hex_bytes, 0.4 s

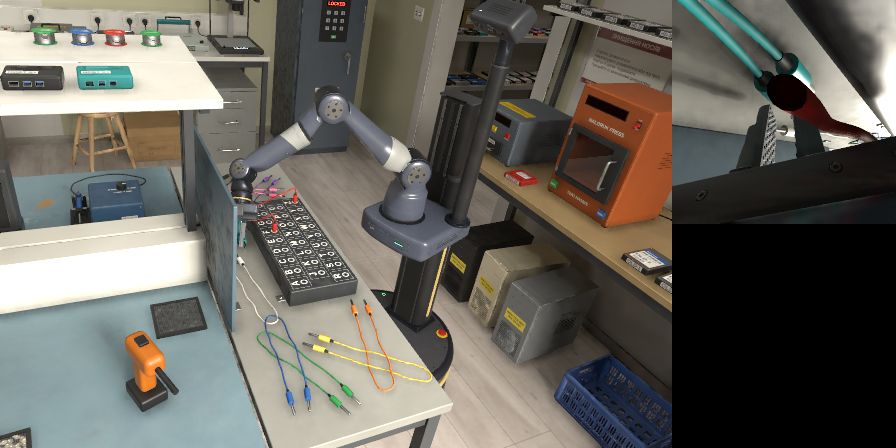R -199 904 1317, 2 77 -64, 100 0 3, 18. Base. Camera 924, 6 52 85, 99 -12 0

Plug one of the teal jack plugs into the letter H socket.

81880181D800800800D5E800800800
